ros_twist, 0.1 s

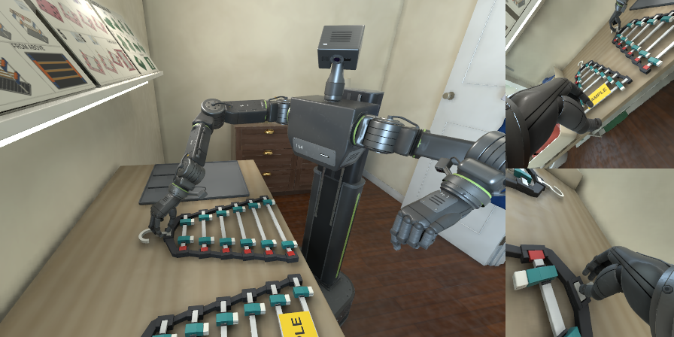R 664 -124 34, 14 2 -99, 98 13 14, 15, tips 12 26 105, 20 54 106, 5 53 106, -8 34 56, -18 33 50. L 381 414 224, 0 0 -100, -86 50 0, 14, tips 12 -21 105, 13 -58 105, 6 -36 62, -8 -34 55, -18 -33 50. Base. Camera 823 479 523, -59 -69 -42, -77 63 4

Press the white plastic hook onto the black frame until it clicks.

right_twist: {linear: {x: 0.003, y: -0.009, z: -0.010}, angular: {x: 0.00, y: 0.00, z: 0.00}}
right_gripper: {position: 0.016}
right_thumb: {thumb_x: 0.000, thumb_y: 0.000, thumb_z: 0.000}
right_index: {index_x: 0.000, index_y: 0.000, index_z: 0.000}
right_middle: {middle_x: 0.000, middle_y: 0.000, middle_z: 0.000}
right_ring: {ring_x: 0.000, ring_y: 0.000, ring_z: 0.000}
right_little: {little_x: 0.000, little_y: 0.000, little_z: 0.000}
left_twist: {linear: {x: 0.000, y: 0.000, z: 0.000}, angular: {x: 0.00, y: 0.00, z: 0.00}}
left_gripper: {position: 0.014}
left_thumb: {thumb_x: 0.000, thumb_y: 0.000, thumb_z: 0.000}
left_index: {index_x: 0.000, index_y: 0.000, index_z: 0.000}
left_middle: {middle_x: 0.000, middle_y: 0.000, middle_z: 0.000}
left_ring: {ring_x: 0.000, ring_y: 0.000, ring_z: 0.000}
left_little: {little_x: 0.000, little_y: 0.000, little_z: 0.000}
cmd_vel: {linear: {x: 0.000, y: 0.000}, angular: {z: 0.00}}
